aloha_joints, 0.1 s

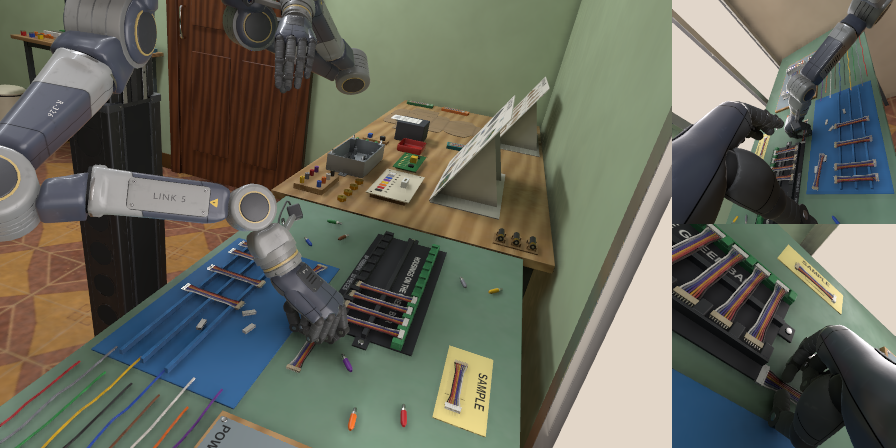R joints 77 54 -112 104 21 -53 49, 466 -250 -4, 2 0 -100, 100 -2 2, 3, tips 18 34 106, 18 58 108, 7 45 63, -10 41 56, -22 42 51. L joints 47 75 -43 144 95 -84 27, 248 40 319, 10 -24 -97, -37 89 -26, 96, tips 15 12 123, 21 -106 124, 4 -106 125, -13 -107 122, -28 -104 102. Torso joints 583. Base. Camera 633 -815 490, -24 87 -44, 94 33 12
[0.812, 1.300, -0.749, 2.514, 1.662, -1.460, 0.467, 1.00, 0.015, 0.012, 0.123, 0.021, -0.106, 0.124, 0.004, -0.106, 0.125, -0.013, -0.107, 0.122, -0.028, -0.104, 0.102, 1.351, 0.934, -1.947, 1.813, 0.361, -0.928, 0.860, 0.03, 0.018, 0.034, 0.106, 0.018, 0.058, 0.108, 0.007, 0.045, 0.063, -0.010, 0.041, 0.056, -0.022, 0.042, 0.051, 0.583, 0.000, 0.000, 0.000]

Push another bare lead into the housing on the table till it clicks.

[0.813, 1.299, -0.749, 2.511, 1.662, -1.460, 0.464, 1.00, 0.015, 0.012, 0.123, 0.021, -0.106, 0.124, 0.004, -0.106, 0.125, -0.013, -0.107, 0.122, -0.028, -0.104, 0.102, 1.341, 0.921, -1.948, 1.806, 0.348, -0.934, 0.866, 0.00, 0.021, 0.055, 0.093, 0.023, 0.039, 0.095, 0.007, 0.045, 0.063, -0.010, 0.043, 0.056, -0.021, 0.042, 0.051, 0.583, 0.000, 0.000, 0.000]
